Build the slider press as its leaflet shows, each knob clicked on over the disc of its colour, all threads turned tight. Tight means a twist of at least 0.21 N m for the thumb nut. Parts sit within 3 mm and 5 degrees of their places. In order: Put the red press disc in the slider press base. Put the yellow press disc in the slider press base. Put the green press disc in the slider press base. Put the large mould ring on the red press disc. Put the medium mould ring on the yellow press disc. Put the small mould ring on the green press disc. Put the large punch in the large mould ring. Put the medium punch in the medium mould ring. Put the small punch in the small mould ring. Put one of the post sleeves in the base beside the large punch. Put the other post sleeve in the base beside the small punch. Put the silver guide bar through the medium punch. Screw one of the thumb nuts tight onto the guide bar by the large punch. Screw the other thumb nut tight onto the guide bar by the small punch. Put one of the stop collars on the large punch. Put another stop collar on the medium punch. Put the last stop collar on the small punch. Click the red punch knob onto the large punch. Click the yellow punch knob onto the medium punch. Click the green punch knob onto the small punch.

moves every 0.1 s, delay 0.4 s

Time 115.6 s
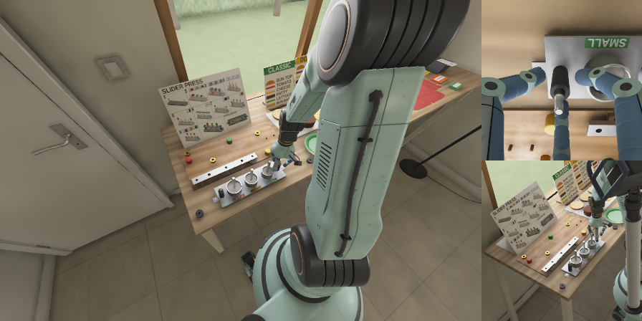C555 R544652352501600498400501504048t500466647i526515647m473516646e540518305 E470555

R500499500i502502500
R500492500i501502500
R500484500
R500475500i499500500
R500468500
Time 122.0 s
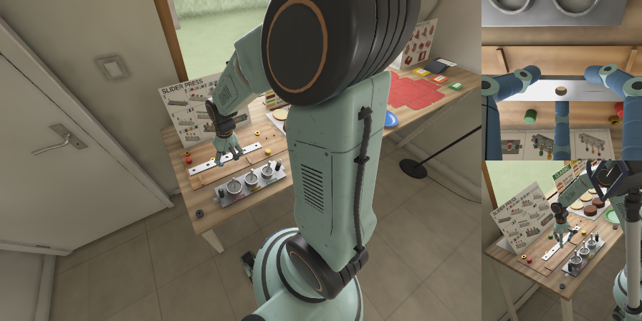C555 R488635348499600502400499505048t500465647i531519646m478513648e522516295 E470555

R531497482
R519498489
R509499495
hold
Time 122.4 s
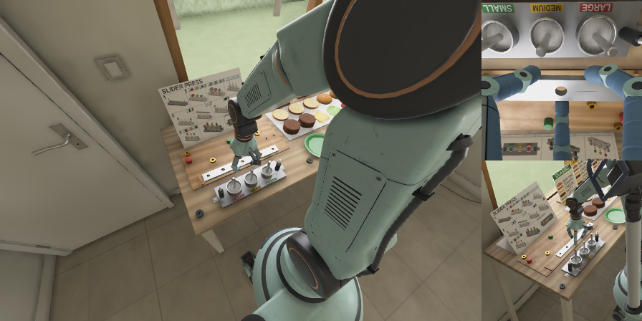C555 R505630338498600502400498505048t500465647i531519646m478513648e533509282 E470555

R500500500499500499500
hold
hold
R500503500502499500500
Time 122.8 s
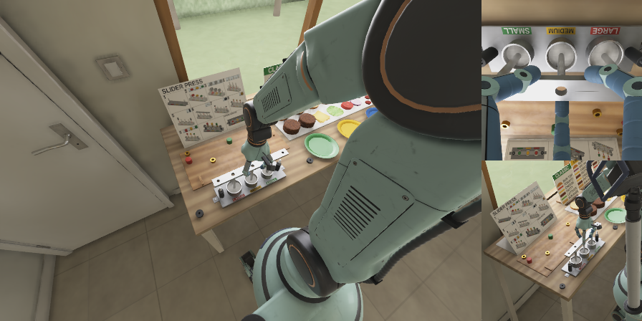C555 R513630334498600502400498504048t500465647i531519646m478513648e537507275 E470555

R500507500503499501500
R500509500
R500509500501500501500
R500508500
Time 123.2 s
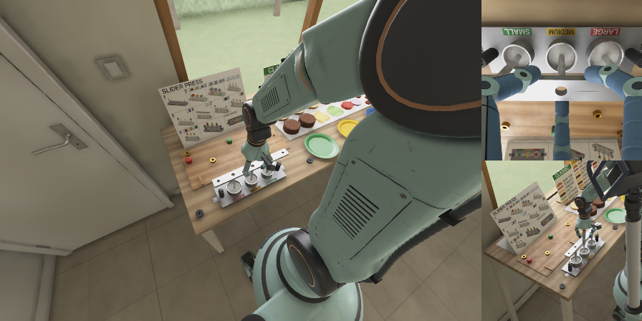C555 R513630334499600502400499504048t500465647i531519646m478513648e537507275 E470555

R500509499
R500514500
R500519500
R500521500
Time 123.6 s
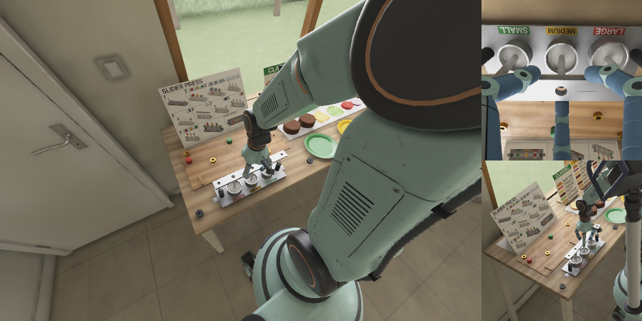C555 R513634334498600504400498503048t500465647i531519646m478513648e536507277 E470555

R499519500
R500515499
R500511499
hold
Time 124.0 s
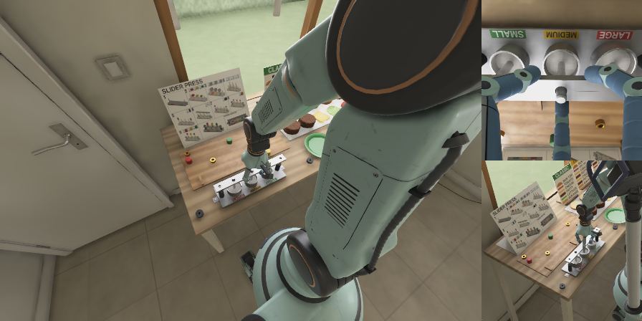C555 R513640334498600504400498503048t500465647i531519646m478513648e534509283 E470555

R500501500
hold
hold
R500500500t500499500i500499500m503498498
